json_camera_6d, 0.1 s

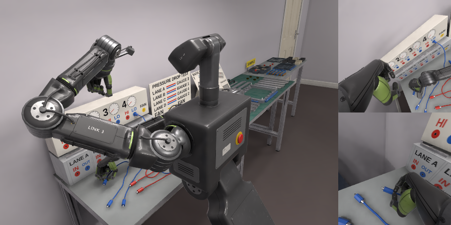R -286 317 1044, 4 100 -5, -100 4 6, 0, tips 17 38 106, 19 54 107, 6 44 63, -9 41 57, -22 41 51. L -249 -59 893, 7 91 42, 74 23 -63, 4, tips 17 -33 106, 18 -61 108, 6 -44 74, -10 -40 66, -22 -39 60. Base. Camera 738, -6 -91 -42
{"right": {"position": [-0.286, 0.317, 1.044], "rotation": [-0.063, -0.049, -0.997, -0.997, 0.044, 0.060], "gripper": 0.000, "thumb": [0.017, 0.038, 0.106], "index": [0.019, 0.054, 0.107], "middle": [0.006, 0.044, 0.063], "ring": [-0.009, 0.041, 0.057], "little": [-0.022, 0.041, 0.051]}, "left": {"position": [-0.249, -0.059, 0.893], "rotation": [0.665, -0.352, 0.659, 0.744, 0.232, -0.627], "gripper": 0.004, "thumb": [0.017, -0.033, 0.106], "index": [0.018, -0.061, 0.108], "middle": [0.006, -0.044, 0.074], "ring": [-0.010, -0.040, 0.066], "little": [-0.022, -0.039, 0.060]}, "base": [0.000, 0.000, 0.000]}

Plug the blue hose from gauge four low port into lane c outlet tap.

{"right": {"position": [-0.282, 0.291, 1.042], "rotation": [-0.164, -0.051, -0.985, -0.986, 0.019, 0.163], "gripper": 0.000, "thumb": [0.018, 0.042, 0.104], "index": [0.020, 0.049, 0.105], "middle": [0.006, 0.045, 0.062], "ring": [-0.010, 0.042, 0.056], "little": [-0.021, 0.041, 0.051]}, "left": {"position": [-0.249, -0.060, 0.893], "rotation": [0.665, -0.351, 0.659, 0.744, 0.231, -0.628], "gripper": 0.004, "thumb": [0.017, -0.033, 0.106], "index": [0.018, -0.061, 0.108], "middle": [0.006, -0.044, 0.074], "ring": [-0.010, -0.040, 0.066], "little": [-0.021, -0.039, 0.060]}, "base": [0.000, 0.000, 0.000]}
